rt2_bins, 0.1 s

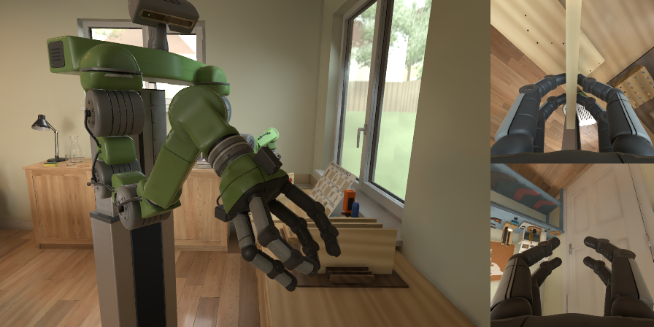R 628 -352 1186, 75 -16 -64, 21 98 0, 36, tips 18 -26 147, 18 26 147, -18 26 147, -18 -26 146. L 75 747 947, 0 5 -100, 96 -28 -1, 8, tips 18 11 146, 18 -13 146, -18 -13 145, -18 11 145. Base. Camera 710 -648 1362, -48 85 -20, 87 50 1

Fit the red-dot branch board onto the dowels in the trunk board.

0 128 128 128 128 128 128 183 128 128 128 128 128 128 128 128 128 128 128 128 129 128 126 128 128 128 255 128 128 128 128 128 128 128 128 128 128 128 128 128 128 128
